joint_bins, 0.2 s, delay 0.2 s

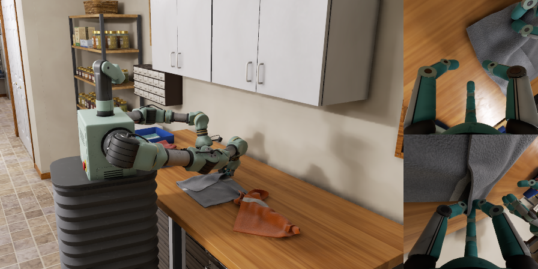R joints 70 -10 -60 34 -120 73 101, 643 178 48, 11 63 -77, -3 78 63, 3, tips 0 -9 148, 8 6 148, -8 6 149. L joints 80 47 -85 70 -106 90 -88, 591 309 55, 5 -31 -95, 14 -94 32, 51, tips 0 33 146, 29 -17 147, -29 -17 146. Torso joints 480. Base. Camera -193 -1433 765, 38 88 -28, 92 -39 1

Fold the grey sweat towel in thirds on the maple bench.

130 129 129 120 132 131 113 6 128 128 128 128 128 128 128 128 128 133 125 124 129 123 133 132 91 128 128 128 128 128 128 128 128 128 128 128 128 128
